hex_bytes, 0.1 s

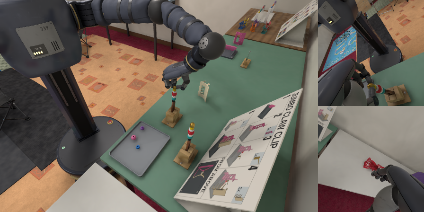R -458 200 176, 0 100 0, 63 0 -77, 96, tips 15 -12 123, 21 106 124, 4 106 125, -13 107 122, -28 104 102. L 53 405 499, 0 100 0, 92 0 -39, 3, tips 18 -34 106, 19 -58 108, 7 -45 63, -10 -43 56, -22 -42 51. Base. Camera 584, -1 70 71, 100 1 0

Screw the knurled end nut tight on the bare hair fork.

800800800800800800000800800800800800800800800800800800800800800800800800800800800800FFF80081A80D8007DA81A800800800800800800800800800800800800
